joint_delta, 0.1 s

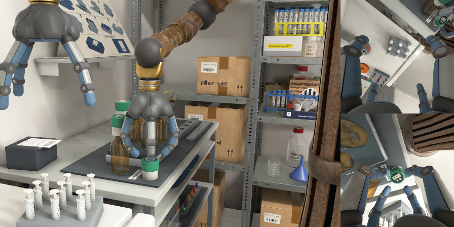R joints 4 52 -108 90 50 -76 -27, 406 171 91, 0 0 -100, -58 82 0, 62, tips 0 -41 179, 40 0 179, 0 41 179, -41 0 179. L joints 94 58 -102 122 57 -98 118, 476 452 291, 0 0 -100, -1 -100 0, 195, tips 0 110 179, 110 0 179, 0 -110 179, -110 0 179. Torso joints 672. Base. Camera -71 910 398, 48 -85 -22, -87 -49 1

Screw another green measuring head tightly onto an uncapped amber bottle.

R493486496471490520491484t500510500i489500500m500490500r510500500 B500500500
